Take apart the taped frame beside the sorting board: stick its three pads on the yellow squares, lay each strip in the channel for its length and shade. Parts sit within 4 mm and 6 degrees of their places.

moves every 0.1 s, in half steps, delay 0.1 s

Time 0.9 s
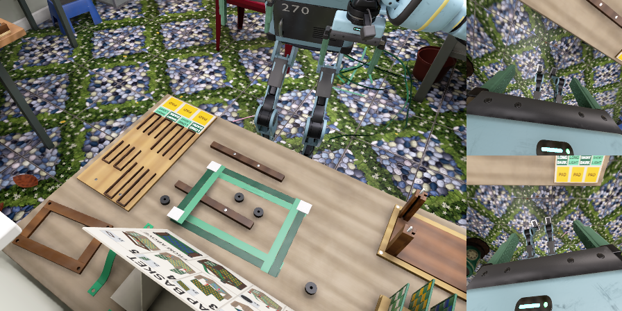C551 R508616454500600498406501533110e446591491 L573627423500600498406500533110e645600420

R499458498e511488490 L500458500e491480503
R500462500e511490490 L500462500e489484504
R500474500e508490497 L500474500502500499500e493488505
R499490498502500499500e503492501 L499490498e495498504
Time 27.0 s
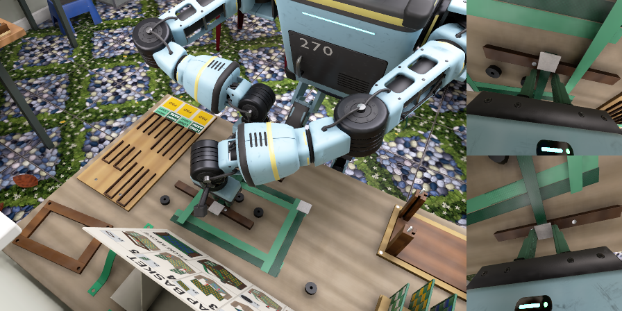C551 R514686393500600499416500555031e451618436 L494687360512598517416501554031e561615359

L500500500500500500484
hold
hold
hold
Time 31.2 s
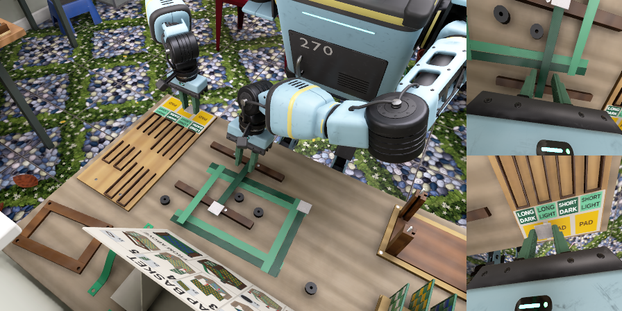C551 R464678440500600499416500554031e442601508 L508681383487597479416501554030e571603346

R420512575 L503506505
R441526557
R468532532
R487522513
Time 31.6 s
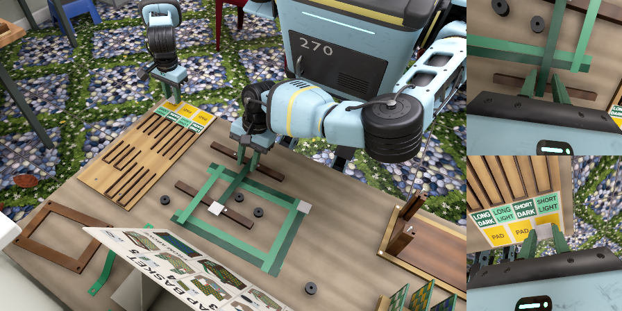C551 R450682454500600499416500554031e451596525 L509683385486597478416501554030e570605347

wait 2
R500500500
hold
R500504500 L500502500e497494502
R500514500 L500512500
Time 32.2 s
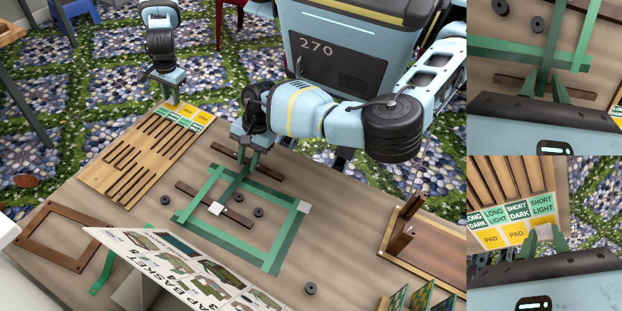C551 R449683455499600499416500554031e451596525 L509683384487597478416501554030e570605347

R500524500 L497518499
L497520499
R500504500500500500509 L500518500
hold
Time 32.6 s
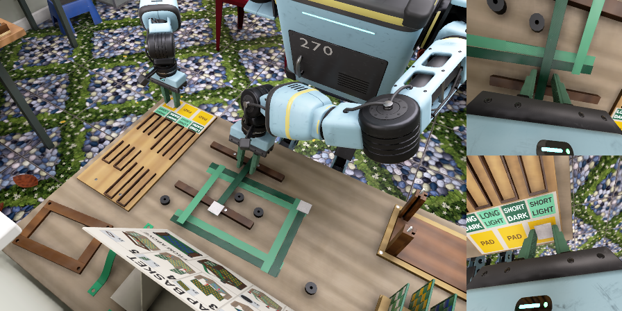C551 R449687455499600499416500554031e450596524 L509686384487597478416501554030e569606348

L500504500498500501500
hold
L498500501500500500484
R499494498
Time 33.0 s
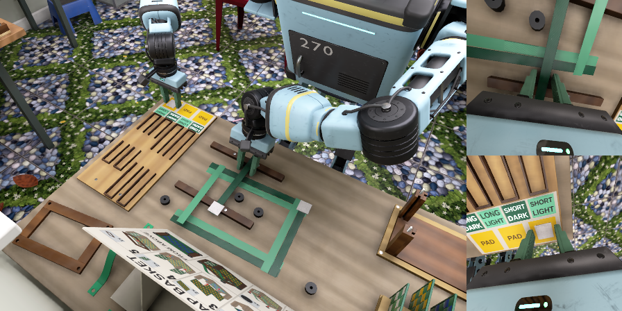C551 R449687455499600499416500554040e450596524 L509687384486596477416501554030e569607348

R497488499
R500488500
hold
hold
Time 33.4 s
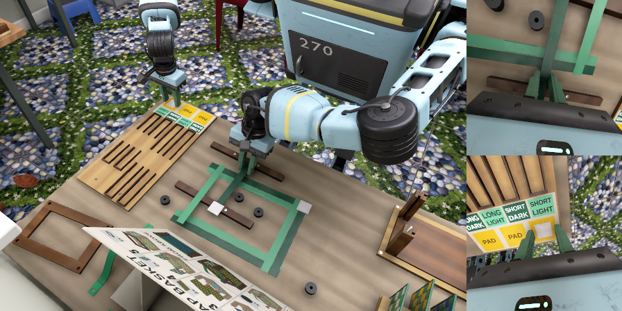C551 R449685455499600499416500554040e451596525 L509687384486596478416501554018e569607348

R500500500500500500473
hold
hold
hold
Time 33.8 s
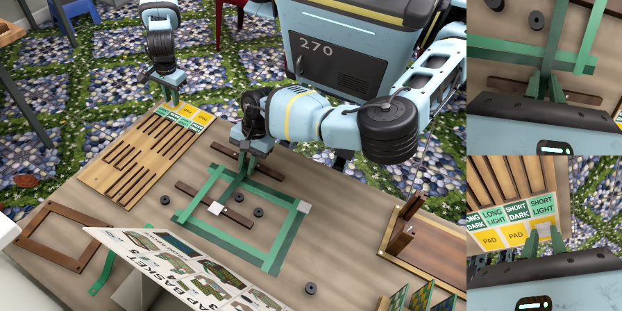C551 R449685455499600499416500554018e451596525 L509687384486596478416501554018e569607348

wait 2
R500502500
R500510500
R500516500
hold
